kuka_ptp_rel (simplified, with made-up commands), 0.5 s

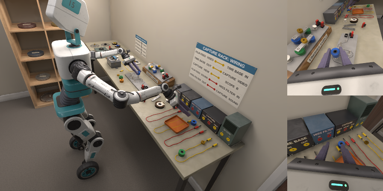R joints 62 61 -61 71 -145 56 58, 659 -605 71, 61 -47 -64, -61 -79 0, 50. L joints 50 31 -44 87 82 -58 146, 602 38 82, 35 -75 -56, -91 -42 -1, 36. Torso joints 351. Base. Camera -90 -1221 818, 43 70 -57, 87 -48 7

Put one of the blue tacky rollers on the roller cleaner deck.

R: PTP_REL {A1 3.49, A2 -7.31, A3 0.38, A4 -13.91, A5 -5.39, A6 2.92, A7 4.23}
L: PTP_REL {A1 -0.01, A2 0.03, A3 0.00, A4 0.08, A5 -0.03, A6 0.00, A7 0.05}
L: GRIP(0.4)
